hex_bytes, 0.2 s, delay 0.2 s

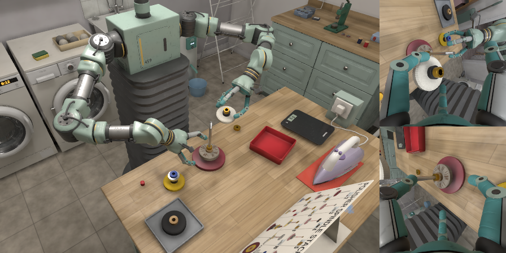R 12 806 748, 59 72 37, -71 68 -18, 109, tips 0 -63 147, 54 31 147, -54 31 147. L 153 693 850, -56 64 -53, -37 -76 -53, 115, tips 0 90 143, 37 -16 147, -58 -33 147. Base. Camera 941, 0 68 73, 100 0 0

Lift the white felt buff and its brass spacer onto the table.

80080580780080080039F8008008008008008008008008008185C98D97FD81C7EA368800800800825805804800800800800800800
